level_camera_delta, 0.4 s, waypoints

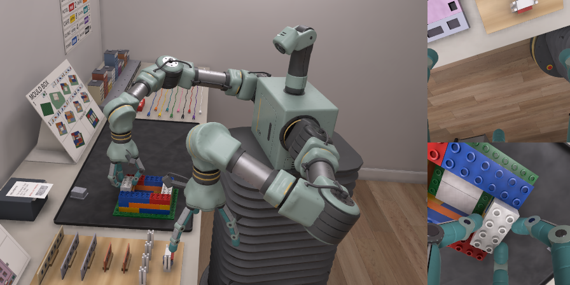R -229 759 1092, 4 100 -2, -100 4 1, 35, tips 0 -29 147, 19 14 145, -18 14 145. L 21 637 733, 0 100 0, -20 0 98, 142, tips 0 82 147, 71 -41 147, -71 -41 147. Base. Camera 843, 4 48 88, 100 -8 0

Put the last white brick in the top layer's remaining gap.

R500512500502500500485t500508497i496495497m504495497 L500500500500500500500 B500500499
